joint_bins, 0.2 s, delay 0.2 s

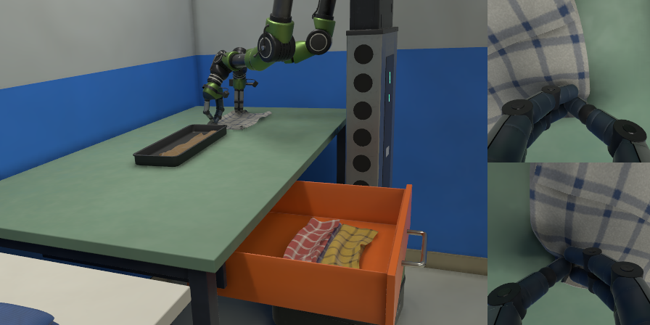R joints -15 5 82 -37 -77 -96, 519 -162 832, 4 7 -100, -47 88 5, 0, tips 0 -6 144, 12 4 146, -12 7 145. L joints -27 9 77 -38 -89 -78, 503 76 832, 6 -6 -100, 32 95 -4, 0, tips 0 4 144, 12 1 146, -12 -8 148. Torso joints 743. Base. Camera -527 1688 1204, 47 -84 -28, -88 -47 -5

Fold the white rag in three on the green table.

128 128 128 128 128 128 0 128 128 128 128 128 128 128 128 128 129 128 128 128 133 120 71 128 137 129 128 120 128 128 119 129 128 128 128 128
